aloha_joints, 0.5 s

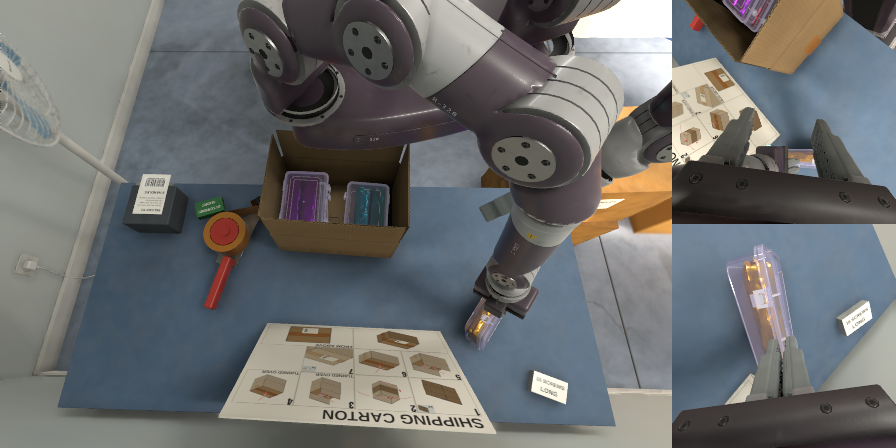R joints -39 63 25 77 -1 -4 91, 439 121 125, 27 22 -94, 73 59 35, 7. L joints 7 -1 56 115 64 33 -55, 278 106 305, -4 -50 -87, -25 84 -48, 65. Torso joints 916. Base. Camera 428 -214 825, -34 6 -94, 23 97 -2
[0.123, -0.012, 0.977, 2.014, 1.122, 0.577, -0.963, 0.69, -0.684, 1.093, 0.430, 1.336, -0.016, -0.077, 1.593, 0.07, 0.916, 0.000, 0.000, 0.000]

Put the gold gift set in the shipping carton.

[0.122, -0.015, 0.979, 2.016, 1.124, 0.576, -0.966, 0.69, -0.684, 1.232, 0.272, 1.140, 0.009, 0.281, 1.568, 0.51, 0.916, 0.000, 0.000, 0.000]
